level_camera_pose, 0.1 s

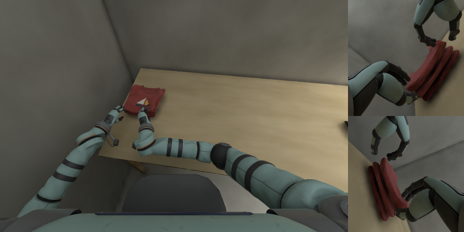R -140 506 342, 9 73 68, -40 -59 70, 27, tips 13 20 104, 18 60 105, 4 60 105. L -272 506 353, 10 74 67, -30 66 -69, 28, tips 13 -19 104, 18 -59 105, 3 -60 105. Base. Head 0 50. Camera 579, 0 83 56, 100 0 0
R465626335509573568460441570027t500500500i500500500m500500500 L432626338510574567470566431028t500500500i500500500m500500500 B500500500 E500500

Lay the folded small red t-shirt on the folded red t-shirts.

R465623333508579561460447575028 L432624336508579561469560426028
